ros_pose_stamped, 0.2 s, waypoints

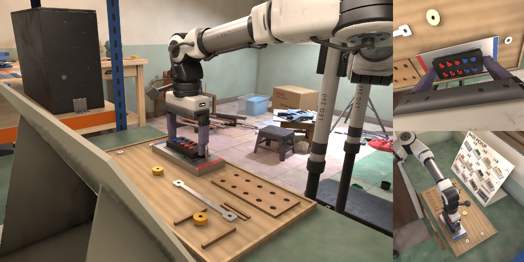R 608 -257 53, 0 0 -100, -2 -100 0, 110. Camera 1039 275 316, -62 -71 -32, -76 65 1
pose: {position: {x: 0.6076, y: -0.2570, z: 0.0527}, orientation: {x: 1.000, y: -0.010, z: -0.001, w: 0.001}}
gripper: {position: 0.1100}

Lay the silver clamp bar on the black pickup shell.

pose: {position: {x: 0.6074, y: -0.2574, z: 0.0682}, orientation: {x: 1.000, y: -0.010, z: -0.002, w: 0.000}}
